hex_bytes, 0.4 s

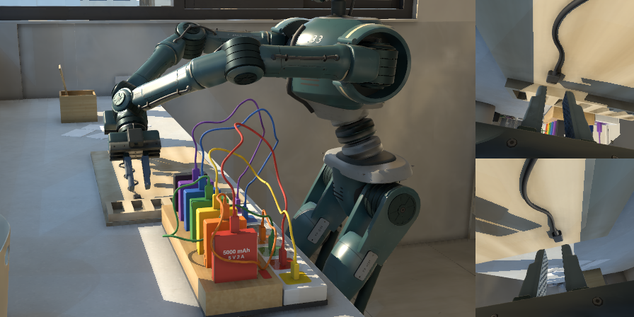R -310 386 1690, -19 71 67, -96 0 -26, 20. L -209 388 1299, 20 71 -68, 96 -1 27, 23. Base. Camera 431, 0 25 97, 100 -1 0

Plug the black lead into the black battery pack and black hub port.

86785A8DB800800800D208B77C287A815801811CB1800800800
